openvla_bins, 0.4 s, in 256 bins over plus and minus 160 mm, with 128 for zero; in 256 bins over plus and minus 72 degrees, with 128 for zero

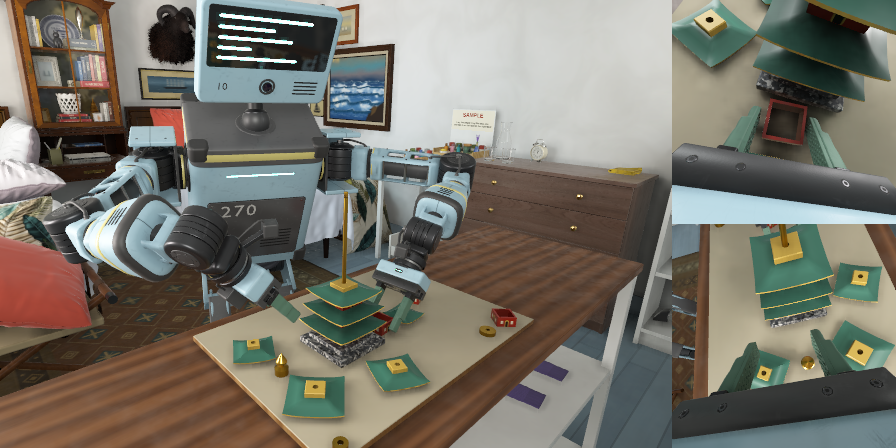R -99 143 734, 47 59 65, 68 23 -70, 65. L 95 201 884, -47 84 -26, -74 -21 64, 57. Base. Camera 477, 2 -96 -29

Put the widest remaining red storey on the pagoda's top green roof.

128 128 128 128 128 128 151 128 128 128 128 128 128 100 128 128 128
